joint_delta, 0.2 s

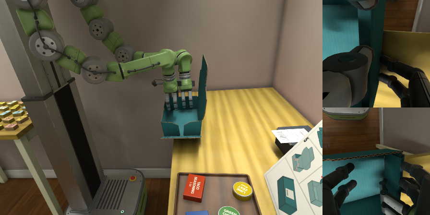R joints -27 3 33 58 161 104 85, 478 74 77, 2 28 -96, 1 96 28, 84, tips 18 -48 147, 18 53 146, -18 52 146, -18 -48 147. L joints -2 18 7 64 160 103 62, 550 126 26, 5 -21 -98, -4 98 -21, 7, tips 19 12 143, 18 -11 143, -18 -11 144, -18 11 143. Torso joints 807. Base. Camera 574 -867 521, -15 88 -44, 99 12 -10

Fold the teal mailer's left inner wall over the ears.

R485517503480462526504485t500500500i500484502m500486502r500500500 L500502498496502498503498t500499500i500501500m500504499r500498500 T499 B500500500
